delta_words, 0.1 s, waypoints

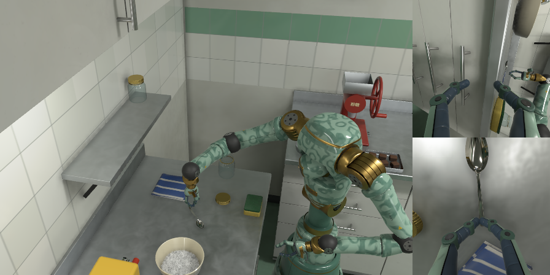R -66 1077 1158, 0 100 1, -91 0 -40, 0, tips 0 -7 97, 0 2 97. L 261 1129 973, -90 39 19, -38 -92 8, 30, tips 0 21 97, 0 -20 97. Camera 1118, 0 55 84, 100 1 0

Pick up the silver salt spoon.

R left 1 down 1t500514492i500482487 L right 0 tipright 1 open 1i500500500
